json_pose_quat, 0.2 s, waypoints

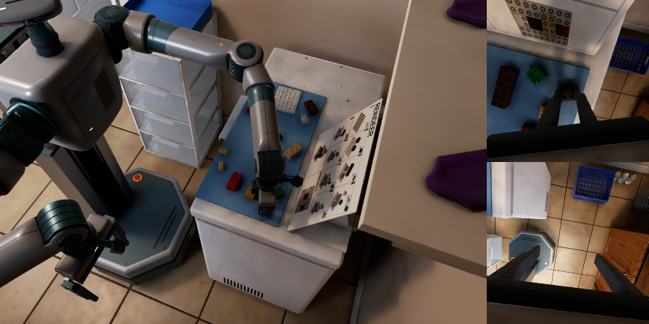R 393 -408 1082, 0 0 -100, 0 -100 0, 128. L 672 -33 879, 0 0 -100, 34 -94 0, 30. Base. Camera 768 -540 1927, -17 52 -84, 94 34 1
{"right": {"position": [0.393, -0.408, 1.082], "rotation": [0.001, -1.000, 0.000, 0.001], "gripper": 0.128}, "left": {"position": [0.672, -0.033, 0.879], "rotation": [0.002, -0.985, -0.171, -0.001], "gripper": 0.030}, "base": [0.000, 0.000, 0.000]}

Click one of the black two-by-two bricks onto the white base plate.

{"right": {"rotation": [0.000, -1.000, 0.000, 0.001]}, "left": {"position": [0.673, -0.032, 0.883], "gripper": 0.000}, "base": [0.000, 0.000, -0.001]}
